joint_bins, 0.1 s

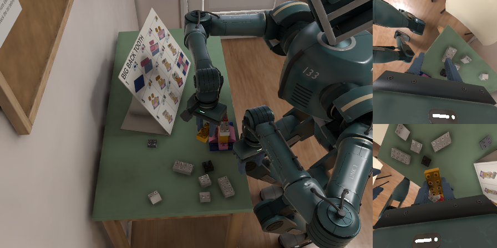R joints 95 12 -86 96 -85 95 39, 403 23 872, 0 0 -100, 71 -70 0, 30. L joints 93 51 -89 136 94 -91 11, 303 160 836, 0 0 -100, 97 26 0, 51. Torso joints 253. Base. Camera 590 683 1694, -12 -64 -76, -97 22 -3

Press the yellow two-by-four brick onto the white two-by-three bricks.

128 137 131 144 131 130 110 45 129 122 130 115 130 126 119 119 128 128 128 128
